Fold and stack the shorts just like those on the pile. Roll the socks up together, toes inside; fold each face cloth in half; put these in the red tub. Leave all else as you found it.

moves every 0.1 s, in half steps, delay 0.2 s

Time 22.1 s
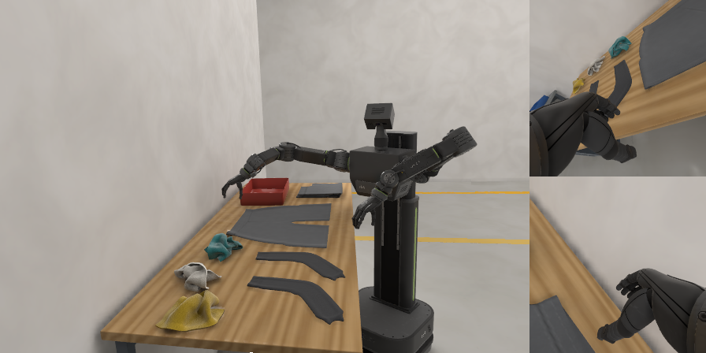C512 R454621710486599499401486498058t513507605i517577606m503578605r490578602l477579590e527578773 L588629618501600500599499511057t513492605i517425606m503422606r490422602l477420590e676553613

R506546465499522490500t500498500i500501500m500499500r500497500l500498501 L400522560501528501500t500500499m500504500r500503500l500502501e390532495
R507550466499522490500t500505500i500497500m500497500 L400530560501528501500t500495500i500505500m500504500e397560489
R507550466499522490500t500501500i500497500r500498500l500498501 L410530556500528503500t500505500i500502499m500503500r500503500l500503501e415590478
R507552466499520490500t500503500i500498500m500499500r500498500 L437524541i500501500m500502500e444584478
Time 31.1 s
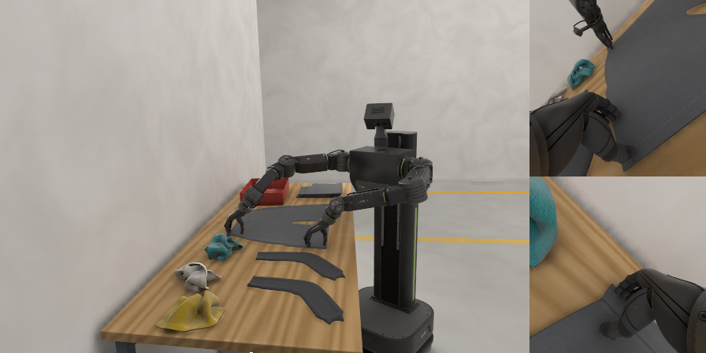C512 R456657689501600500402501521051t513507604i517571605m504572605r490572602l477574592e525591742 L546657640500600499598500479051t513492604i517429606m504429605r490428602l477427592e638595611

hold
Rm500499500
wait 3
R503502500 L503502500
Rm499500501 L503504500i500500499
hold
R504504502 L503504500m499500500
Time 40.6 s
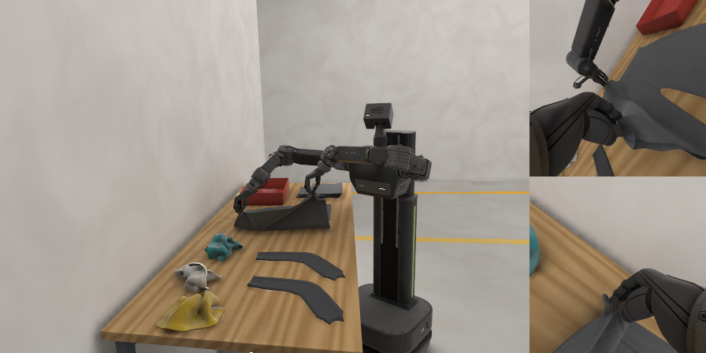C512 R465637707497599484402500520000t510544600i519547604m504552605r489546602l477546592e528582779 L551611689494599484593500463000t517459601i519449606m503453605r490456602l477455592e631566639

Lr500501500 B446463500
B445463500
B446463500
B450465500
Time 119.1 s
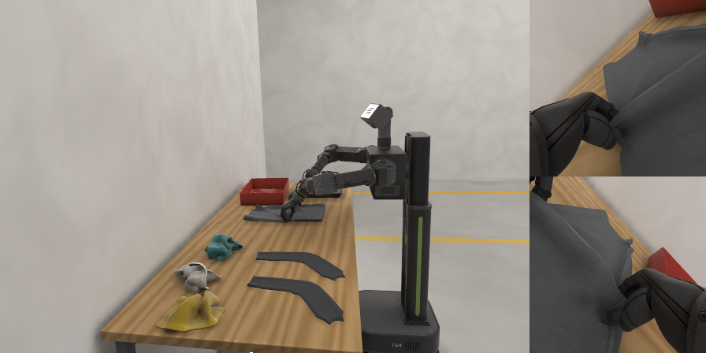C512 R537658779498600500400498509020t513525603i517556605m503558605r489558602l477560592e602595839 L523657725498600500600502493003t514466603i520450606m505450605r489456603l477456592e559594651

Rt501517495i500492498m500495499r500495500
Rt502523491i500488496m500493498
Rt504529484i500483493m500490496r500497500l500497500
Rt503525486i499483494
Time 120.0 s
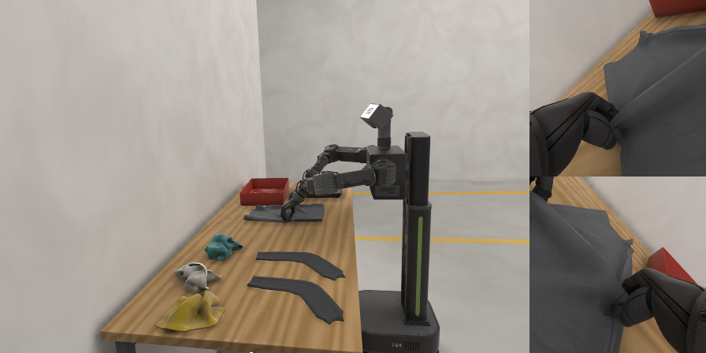C512 R537658779498600500400498509004t514536601i517553604m503554604r489551603l476552592e602595839 L523657725498600500600502493003t514466603i520450606m505450605r489456603l477456592e559594651

Rt503527483r500497499
Rm501490496
Ri493482493l500499500
hold
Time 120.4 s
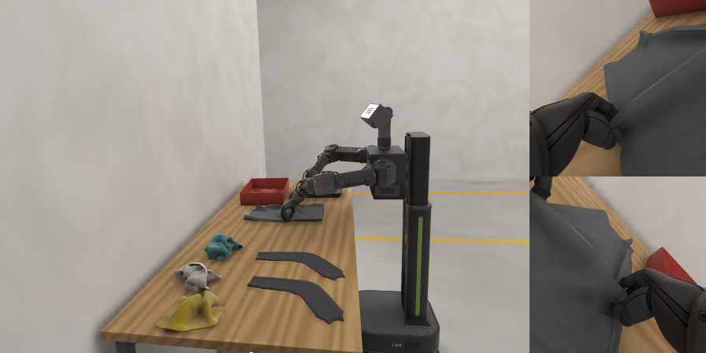C512 R537658780498600500400498510001t515537601i525551604m503551604r489548602l476549592e602595839 L523657725498600500600502493003t514466603i520450606m505450605r489456603l477456592e559594651

Rt503527484m500491496r500499500
Ri494481492m500490496 Lm499512494
Rt504527483r500498500l501499500
Ri493480492m500489496
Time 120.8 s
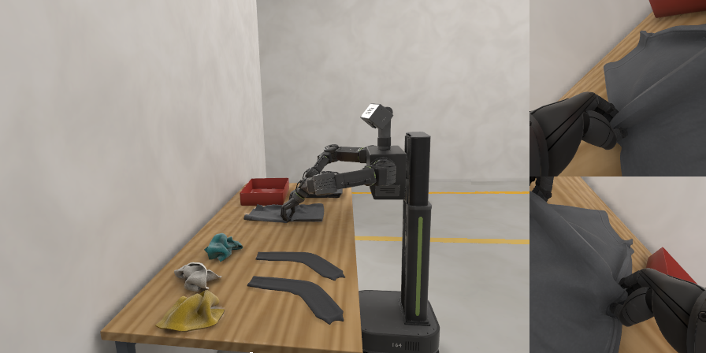C512 R537657779498600500400498509001t514538601i522551605m504551604r489547602l476548592e602595839 L523657725498600500600502493003t514466603i520450606m505450605r489456603l477456592e559594651

Rt504527483i491482493l500498500
hold
Rm501489495r500499500
Rt505527483r500498500l500499500
Ri490483492
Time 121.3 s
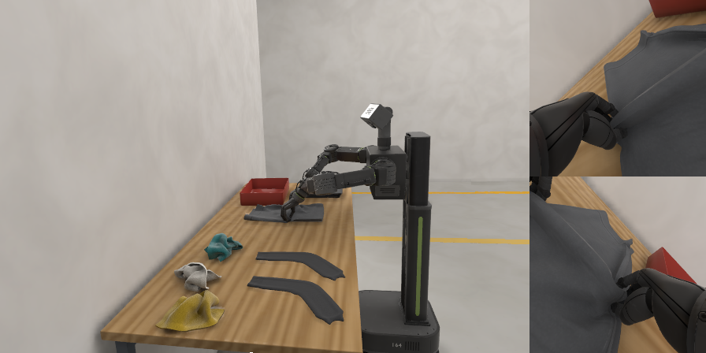C512 R537657780498600500400498510000t513540601i526548605m503550605r489545602l476546592e602595839 L523657725498600500600502493003t514466603i519450606m502451605r489456602l477456592e559594651

R501506499e497500497 Le498498504
R501500499i490482492e497494497 L503500500e498494504
R501488499e499482499 L503488500e499480501
R503470500500500500500e499466499 L501470499e500466500
R503450500i494479491l500499500e500452500 L501448499e500452500
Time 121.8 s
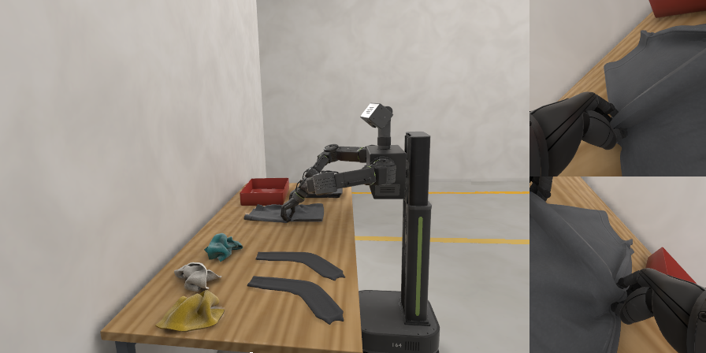C512 R537657779498600500400498509000t511540601i523550605m503550605r489544602l477546592e602594839 L523657725498600500600502493003t514466603i519450606m502451605r489456602l477456592e559593651

R504432499m501488495e500440500 L503430500e501440499
R504428499i496478490e500436500 L504428499r500501500e500438500
R503430500t508527482i498477489e500436500 L503430500m502511495e500436500
R501432501r501499500e499436499 L501434499e500436500
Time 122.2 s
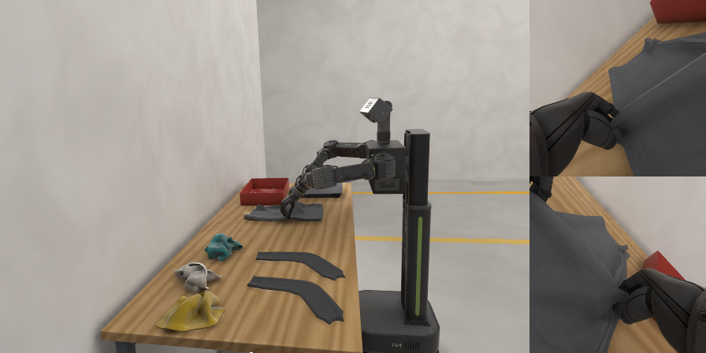C512 R537648779498600500400498509000t510540601i518551606m503550605r489544602l476545592e602586839 L523648725498600500600502492003t514466603i520450606m502451605r489457602l477456592e559585650

R501436501e499438499 L501436499e500438500
R501438499e499440499 L501438499e500440500
R501438499e499440499 L501438499e499440501
R501440499e499442499 L501440499e499442501
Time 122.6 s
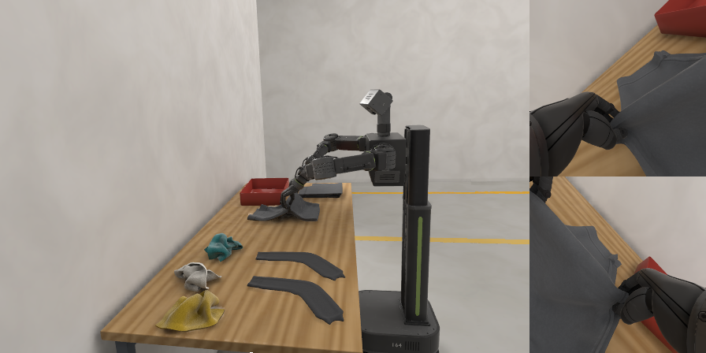C512 R537638779498600500400498510000t510540601i518551606m503550605r490545603l476545592e602576839 L523638725498600500600502493003t514466603i520450606m503451605r489457602l477456592e559575650

R503444500e499446499 L501444499e500446500
R503446500e499446499 L503446500e499446501
R503452500e499450499 L503452500e500452503
R503462500e497458497 L503464500e498458504
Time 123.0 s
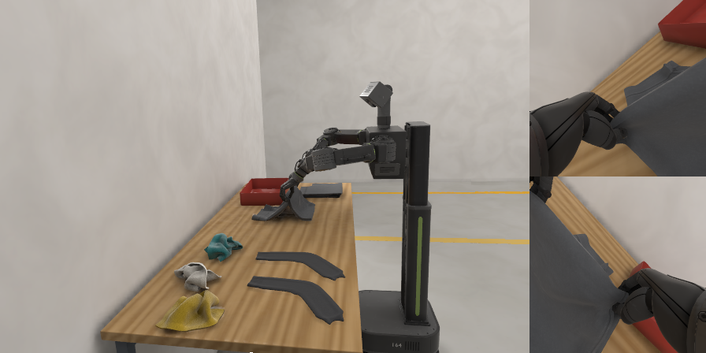C512 R537629779498600500400498509000t510540601i518551606m503550605r490545603l476545592e602567839 L523629725498600500600502493003t514466603i520450606m503451605r489457602l477456592e559566650

L501478499
hold
hold
hold
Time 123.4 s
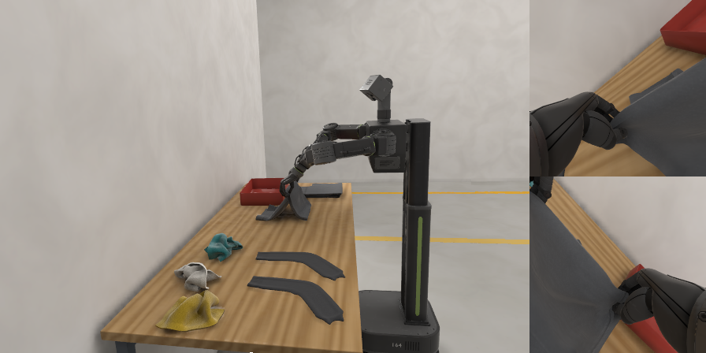C512 R537625779498600500400498509000t510540601i518551606m503550605r490544603l476545592e602562839 L523625725498600500600502493003t514466603i520450606m503451605r489457602l477456592e559561651

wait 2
R501490499 L503490500
R501482499500500503500e499494499 L503480500500502503500e500480500
R500468500 L503468500501504504500e500462503
R500456500500500506500 L503456497503504506500e503446497
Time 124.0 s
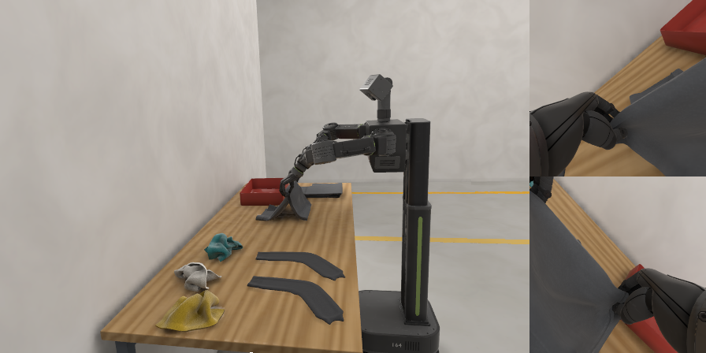C512 R537624779498600500400498509000t510540601i518551606m503550605r490544603l476545592e602561839 L522624725498600500600502493003t514466603i520450606m503451605r489457602l477456592e559560651

R499442501501500507500 L503444497501506507500e504440499
R499432501502500509500 L501434499501506507500e507442493
R496428501502500509500 L501426499501508510500e510450488
R496426501501500510500 L501426499501508510500e510460491
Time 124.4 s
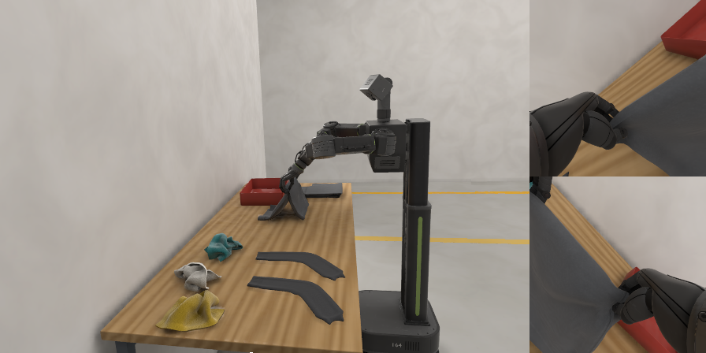C512 R537618779495600500401495509000t510540601i518551606m503550605r490544603l476545592e603557840 L522618725495600501599505490003t514466603i520450606m503451605r489457602l477456592e560551650

R494426500501500510500 L500424500502508511500e512466486
R493424501501500513500 L499424499502506511500e512468486
R491424502501498513500 L499426499501506513500e512472486
R491424502502498514500 L496426498502506514500e513470485
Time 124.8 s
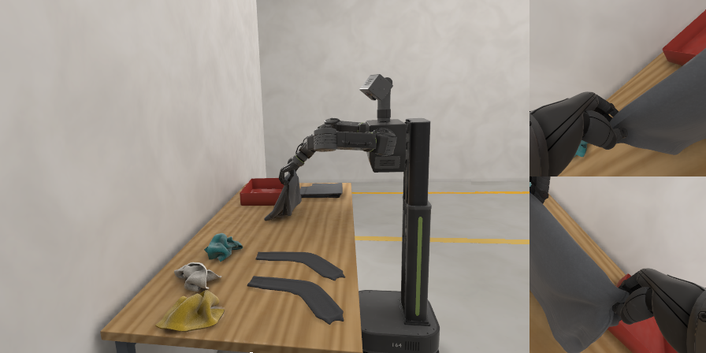C512 R535607780490599501401490509000t510540601i518551606m503550605r490544603l476545592e604552841 L522606725490599502598510486003t514466603i520450606m503451605r489457602l477456592e562545648

R490424504501498516500 L494426500504508516500
R489426502501498516500 L493428501504508516500
R489434502501498513500 L492432500502506514500
R489442502501500513500 L492440500502504511500t504467480
